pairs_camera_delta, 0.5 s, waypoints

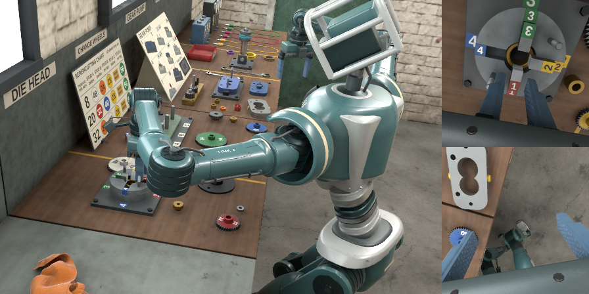R 267 -271 1828, -9 88 46, 92 -10 38, 100. L -210 69 1301, -10 88 47, 16 -45 88, 25. Base. Camera 760, 9 -88 -47

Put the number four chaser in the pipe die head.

R: position x=-101 y=+18 z=+35 rotation rx=-3.3 ry=+29.2 rz=+15.7 grip=-67 | L: position x=+7 y=-62 z=-34 rotation rx=-0.1 ry=+0.0 rz=+0.0 | base forward=+0 left=+0 turn_left=+0.0
